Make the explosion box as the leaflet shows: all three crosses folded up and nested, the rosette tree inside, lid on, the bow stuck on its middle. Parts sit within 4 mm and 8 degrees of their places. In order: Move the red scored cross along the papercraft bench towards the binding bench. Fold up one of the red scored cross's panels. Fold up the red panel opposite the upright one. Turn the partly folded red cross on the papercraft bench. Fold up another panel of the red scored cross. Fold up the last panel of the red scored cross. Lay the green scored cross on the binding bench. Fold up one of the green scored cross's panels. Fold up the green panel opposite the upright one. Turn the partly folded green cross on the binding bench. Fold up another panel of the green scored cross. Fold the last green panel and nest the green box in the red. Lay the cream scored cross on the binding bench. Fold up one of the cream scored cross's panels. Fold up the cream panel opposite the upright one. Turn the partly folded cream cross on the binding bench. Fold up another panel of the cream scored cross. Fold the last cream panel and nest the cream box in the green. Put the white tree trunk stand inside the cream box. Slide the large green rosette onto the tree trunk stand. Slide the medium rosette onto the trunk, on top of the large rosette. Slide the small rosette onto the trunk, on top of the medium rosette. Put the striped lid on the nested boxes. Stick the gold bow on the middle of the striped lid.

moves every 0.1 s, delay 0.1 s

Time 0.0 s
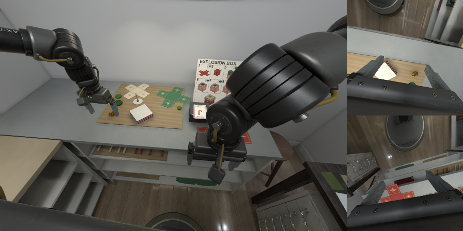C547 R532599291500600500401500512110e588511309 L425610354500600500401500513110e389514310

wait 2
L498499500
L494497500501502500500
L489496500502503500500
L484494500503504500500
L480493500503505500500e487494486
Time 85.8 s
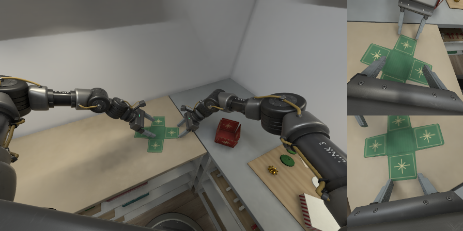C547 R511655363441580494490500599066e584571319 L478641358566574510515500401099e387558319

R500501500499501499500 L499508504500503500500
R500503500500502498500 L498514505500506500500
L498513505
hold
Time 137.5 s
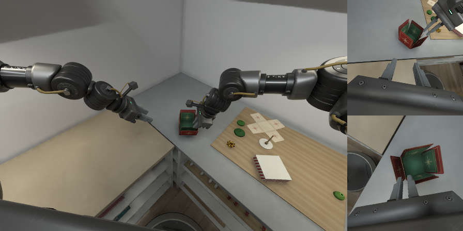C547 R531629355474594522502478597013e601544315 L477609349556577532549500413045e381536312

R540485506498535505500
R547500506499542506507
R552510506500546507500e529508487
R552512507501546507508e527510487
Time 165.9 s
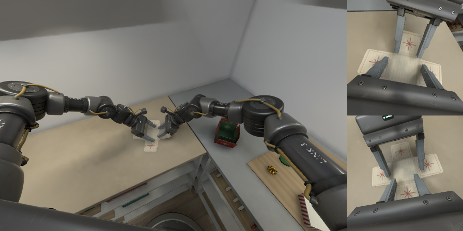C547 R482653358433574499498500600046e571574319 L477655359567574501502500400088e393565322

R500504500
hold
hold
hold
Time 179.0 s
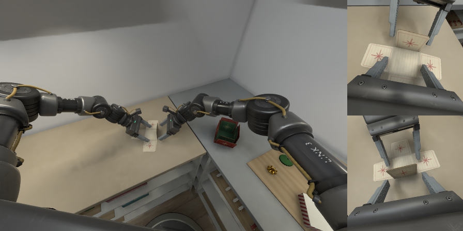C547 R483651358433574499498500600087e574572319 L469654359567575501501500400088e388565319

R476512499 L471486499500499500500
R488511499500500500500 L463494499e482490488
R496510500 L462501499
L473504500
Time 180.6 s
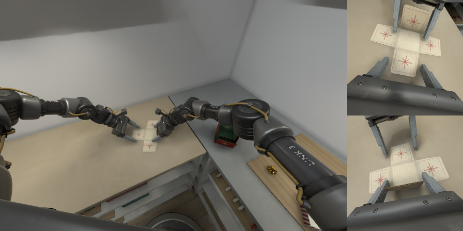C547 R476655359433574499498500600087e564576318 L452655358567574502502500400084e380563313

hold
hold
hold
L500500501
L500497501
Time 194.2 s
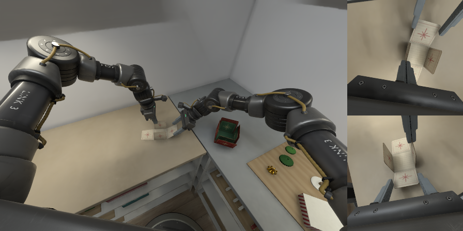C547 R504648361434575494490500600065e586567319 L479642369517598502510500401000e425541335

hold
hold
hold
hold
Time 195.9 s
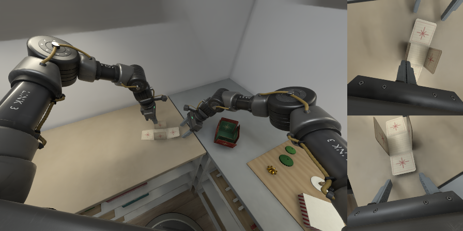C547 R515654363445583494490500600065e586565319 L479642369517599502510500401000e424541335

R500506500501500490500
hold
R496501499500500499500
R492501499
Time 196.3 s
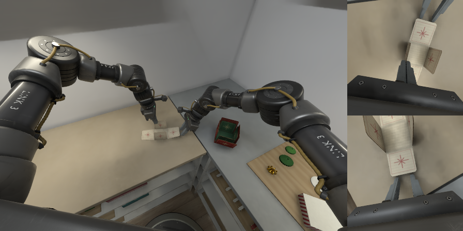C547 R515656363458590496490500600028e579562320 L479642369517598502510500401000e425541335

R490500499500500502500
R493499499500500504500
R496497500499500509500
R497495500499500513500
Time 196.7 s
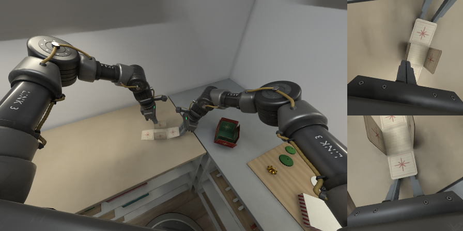C547 R513656362456590496490500600028e578563320 L479642369517598502510500401000e425541335

R496493500498500517500
R494491499499500518500
R493490499499500514500
R493491500499500509500
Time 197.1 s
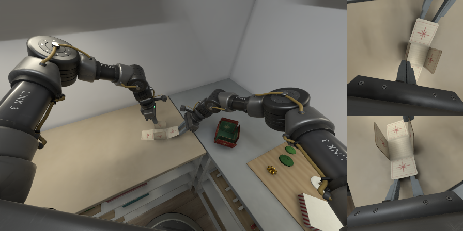C547 R511654362440579494490500600028e586568319 L479642369517599502510500401000e425541335

R494494500
R497498500
hold
hold
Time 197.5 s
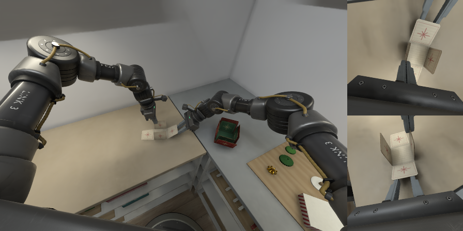C547 R509652362434574493490501600028e588569318 L479642369517598502510500401000e425541335

hold
R490493499
R480488498
R471488498501499500500
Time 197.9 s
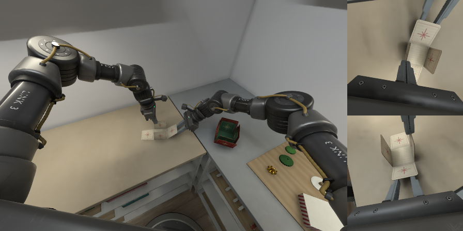C547 R507650362433574493490501600028e588569318 L479642369517599502510500401000e425541335

R471496498
R472501498
R475504498
R477506498
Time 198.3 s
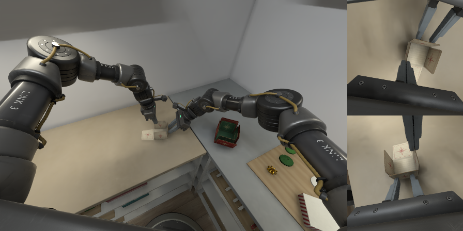C547 R496648361434575493489500599028e581568319 L479642369517598502510500401000e425541335

R479508498
R483510498
R487512499
R493513500
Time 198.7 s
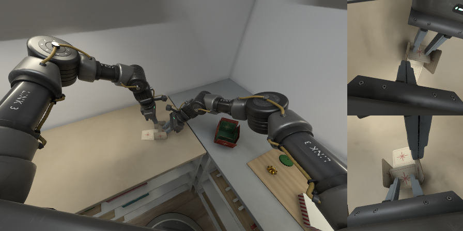C547 R489651360434574493490500599028e574571319 L479642369517598502510500401000e425541335

R497513500
R499509500
hold
hold
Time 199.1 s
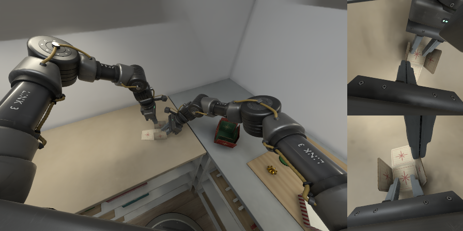C547 R487655360433574493490500599028e570574319 L479642369517599502510501401000e425541335

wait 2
R500502500
R505495500
R510488501
R519485502
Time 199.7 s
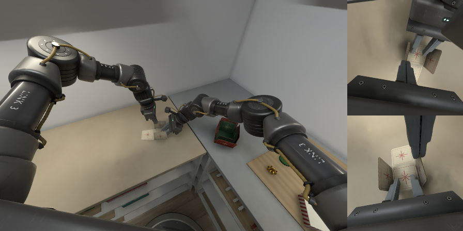C547 R488654360434574493490500599028e571573319 L479642369517598502510500401000e425541335

R526489502
R526496502
R521500502 L500501500499500500530
R512502501
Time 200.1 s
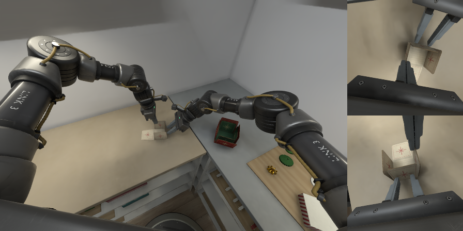C547 R497650361434574493490500599028e579570319 L479642369517599502510500401000e425541335

hold
hold
hold
hold
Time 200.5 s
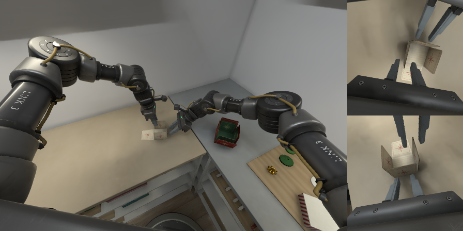C547 R499651361434574493490500599028e581570319 L479643369517599501510499401031e425541335

R501497499500500499505 L500498499501500499508
R504485495500500494500 L496489496501500496500
R506472491501500487503 L490481491501500491515
R502468488501500483500 L484486486501500486500
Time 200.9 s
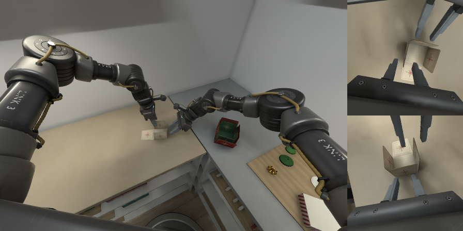C547 R500648360437577493490500599035e581567319 L478640368520598502510500401045e423540334

R496474486501500482500 L480500481501500483515
R490483487501500482500 L479512481501500481500
R488488489501500482500 L480517484502500480511
R486492489501500482500 L484521488502500480500
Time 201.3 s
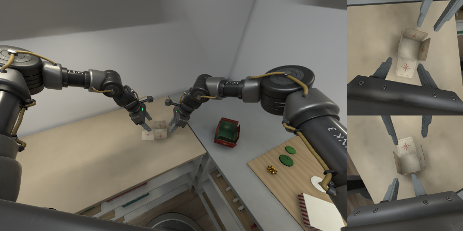C547 R499638355457590495490500600035e576552321 L471640361541591504510500401074e402544327

R485494488502500483500 L487523491501500481506
R485495488502500484500 L490524494501500482500
R487496490501500486500 L493521497501500485500
R492497494500500491500 L496515499501500490500
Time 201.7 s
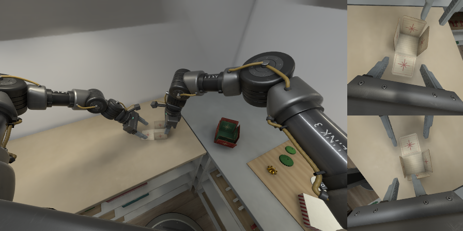C547 R494636351477597498490500600035e559544320 L467649358562578506510500400084e386557319

hold
R501500500
hold
hold
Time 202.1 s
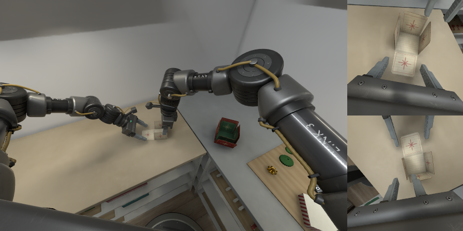C547 R492636350483598498490500600035e552542318 L466652358567574507510500401084e384562316

hold
L499500500
R499500500
hold
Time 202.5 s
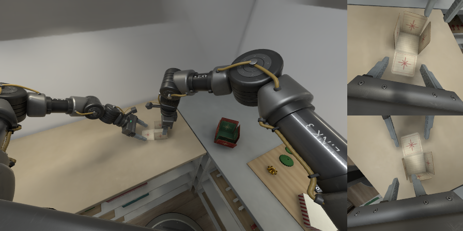C547 R492636350483598498490500600035e552542318 L466652358567574507510500401084e384562316

hold
hold
R500509500 L496505499
R500518501500500500487 L494509499
R500522501 L494512499
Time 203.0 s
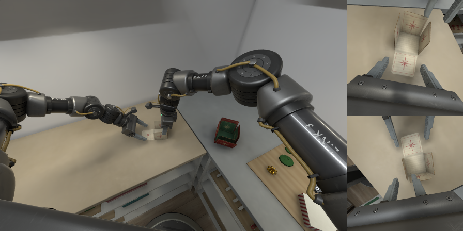C547 R492636350483598498490500600035e551543318 L465652358567574507510500401084e384562316

R500516502 L498510500
R500509501
hold
hold
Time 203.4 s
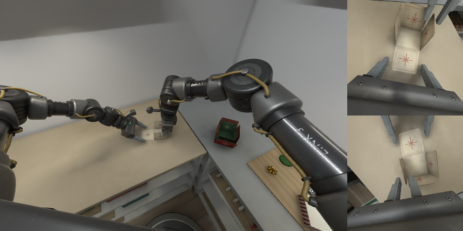C547 R492643350483598498490501600022e550548318 L464655358567574507510500401084e383564315

hold
R500500501500500500478 L500502500500500500470
hold
hold
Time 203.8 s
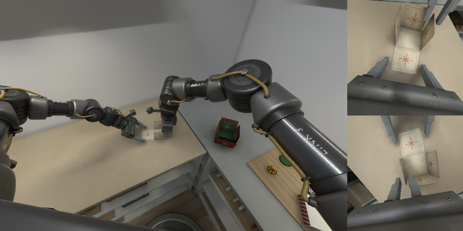C547 R492643350483598498490500600022e550548318 L464655358567574507510500401083e383564316

hold
hold
hold
L501499500
R500501500 L501494500
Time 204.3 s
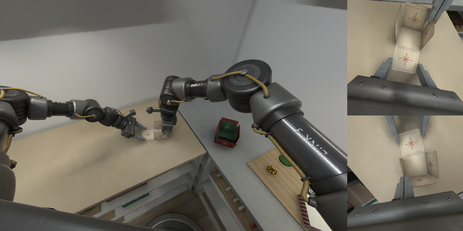C547 R491643351483598498490500600000e550548318 L464656358567574507510500401065e383564316

L502489500
L504483501e501487503
L506482500e500487501
L509481501
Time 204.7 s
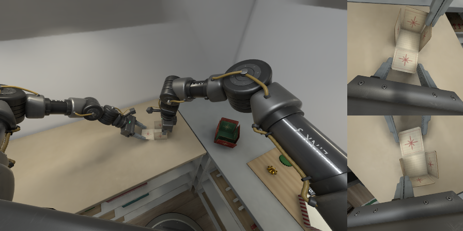C547 R492643351483598498490500600000e550548318 L464652358566574507510500401065e383562315

R500501500500499500500 L511483501
L512486501
L510489501
hold
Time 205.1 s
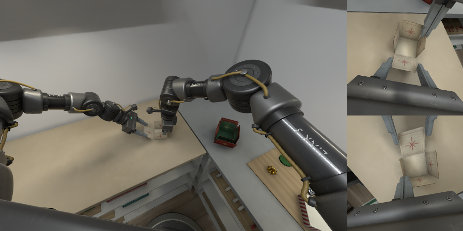C547 R492643351483598498490500600000e550548318 L468646358566575507510501401065e383558316

L503497500499500499517
hold
hold
L500500500500500500500
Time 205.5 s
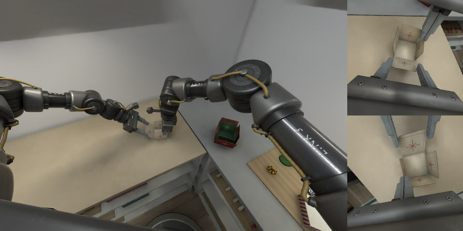C547 R492643351483598498490500599000e550548318 L469645358566574507510500401067e384558317

hold
hold
L493504499500500501500
L480510498500500503500
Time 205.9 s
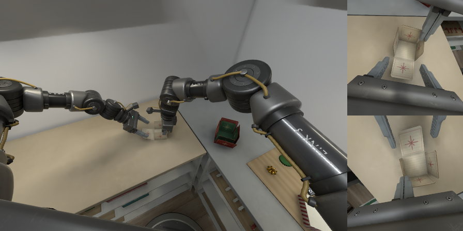C547 R491643351483598498490500599000e550548318 L469645358566574507510500401082e384558317

L468516497499500504500
L463518497499500505500
L470515497499500504500
L484508499500500503500
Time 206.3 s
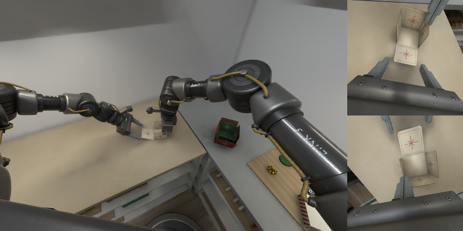C547 R492643351483598498490500599000e550548318 L458650357562578506510500401082e381558314

L496502500
hold
L500500500
L500502500500500500460
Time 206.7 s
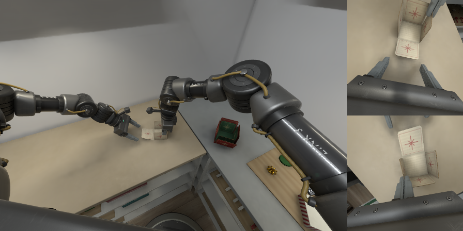C547 R491643351482598498490500599000e550548318 L455651357561579506510500401082e379558313

L502508500500499500460
L504514499500499500460
L504513499500499500460
L502507499500500500473
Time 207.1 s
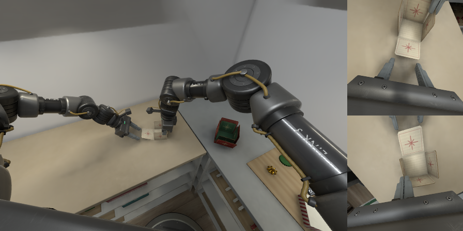C547 R491643351483598498490500599000e550548318 L456655357561579507511500401048e380560314

L504501500
L508499500
L510497501500500498500
L508494501500500496500
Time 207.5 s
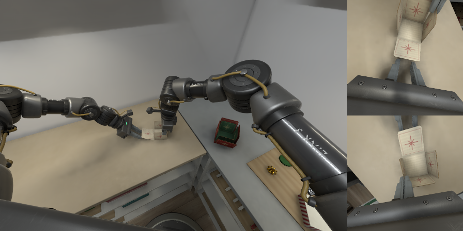C547 R492643351483598498490500599000e550548318 L458656357561579507511500401028e382561315

L506491501501500495500
L506489500501500495500
L507489500
L510489501500500498500
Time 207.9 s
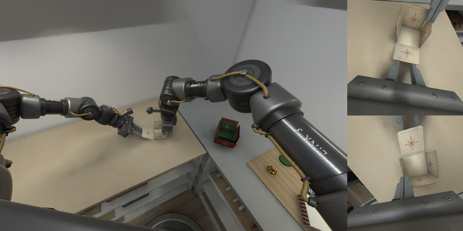C547 R492643351483598498490500599000e550548318 L461652357566575507511500401028e381562314

L515487502
L520487502
L524490502
L527496503
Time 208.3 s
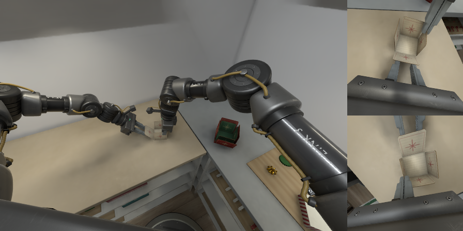C547 R491643351483598498490500599000e550548318 L466648358567574507511500401028e382560315

L527501503
L526504503
L524506502
L522508501
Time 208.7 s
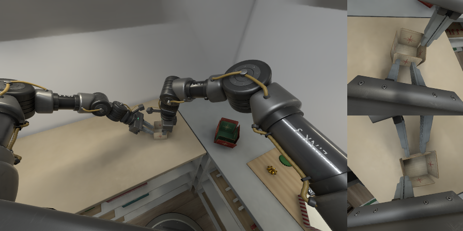C547 R491643351483598498490500599000e550548318 L476648359567574507511500401028e388561319

L517510501
L512512501
L506513501
L503513500
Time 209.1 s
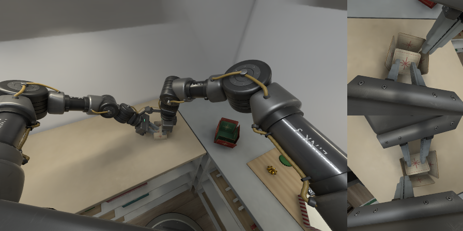C547 R491643351483598498490500599000e550548318 L483652360567574507511500401028e393565323

L501509500
hold
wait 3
L499500500
L495493500
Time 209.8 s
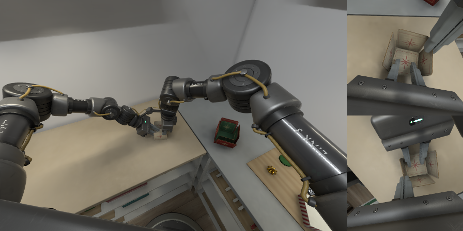C547 R491643351483598498490500599000e550548318 L483655360567574508511500401028e395567323

L489486499
L481484499
L475489497
L475496498
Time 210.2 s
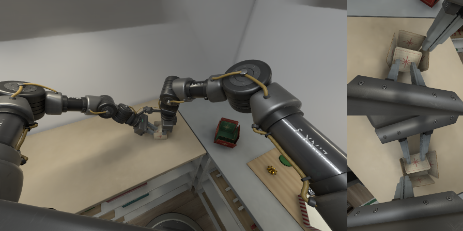C547 R491643351483598498490500599000e550548318 L479651359567574508511500401028e391564321

L480500498
L488502499
hold
hold
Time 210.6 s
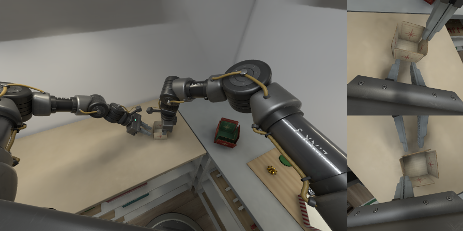C547 R492643351483598498490500599000e550548318 L471650358567574508511500401028e386563318

hold
hold
hold
L490495499e495492498
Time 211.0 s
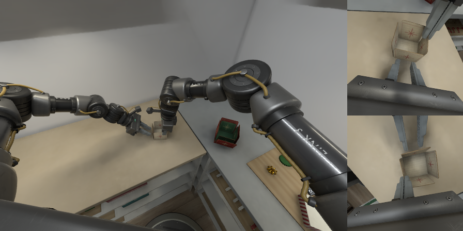C547 R491643351483598498490500599000e550548318 L471650358567574507511500401028e386563317

R500500499501500500500 L483487498500499500503e488487493
R501496497504500500500 L488470495500495501500
R501491495509499500500 L501454492500491501509
R501482493513499501500 L513444488500486501500
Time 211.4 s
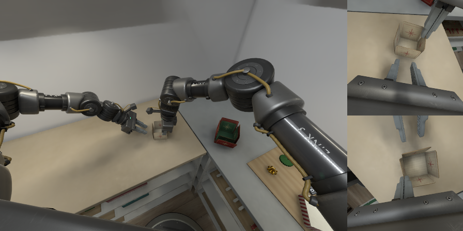C547 R492643350483598501490497599000e551547318 L467643357566574510515500401037e382558315

R502474492515500502500 L518443485499483502505
R501462493513500502500 L520443484499481502500
R502455495509500501500 L519446485499482502503e505467501
R504451496507500500500 L515456488500485501500e508470503
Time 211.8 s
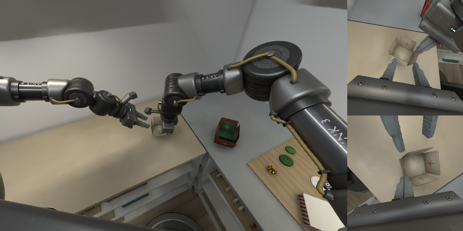C547 R492631347480596518489479597000e558538319 L473621352560576524537500407045e378548311

R508453493506501500500 L512468491500488501500e511474505
R520460489505502500500 L507482495
R532469485503503500500
R542480483501503500500
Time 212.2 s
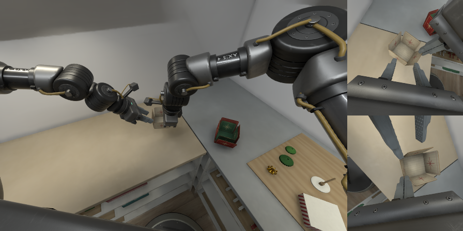C547 R497614344480594526491472595000e564524316 L477610349556577532549501413045e381538313

R545487482500503500500
R546491481500504500500 L500500500
R546491481500504500500
R545492481499504500500
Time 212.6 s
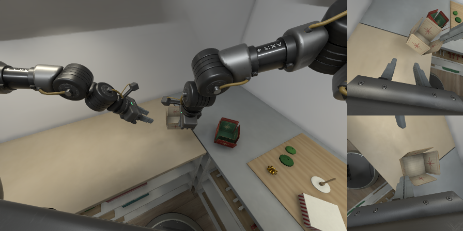C547 R514609337481594528496470595000e580518313 L477610349556577532549500413045e381538312

R541493483499503500500
R533494487
R524496490500502499500
R512498495 L500500500
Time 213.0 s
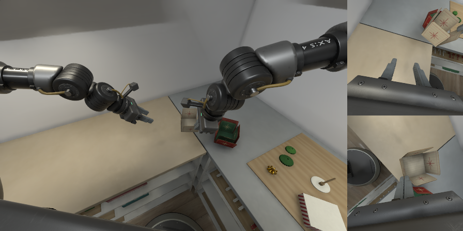C547 R529606332482594529499471596000e595515309 L477609349556577532549500413045e380538312

R504500498
hold
hold
hold
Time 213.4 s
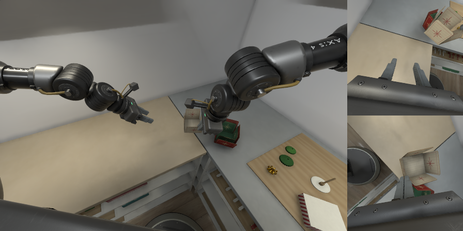C547 R531606331483594529500471596000e598514308 L478610349556577532549500413045e381538312

hold
hold
R501499500 L501499499
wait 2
L500500500
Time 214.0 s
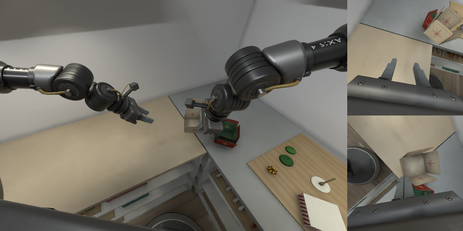C547 R531606331483594529500471596000e598514308 L478609348556577532549500413045e381538313

hold
hold
B500500496
B500500484
B500500466
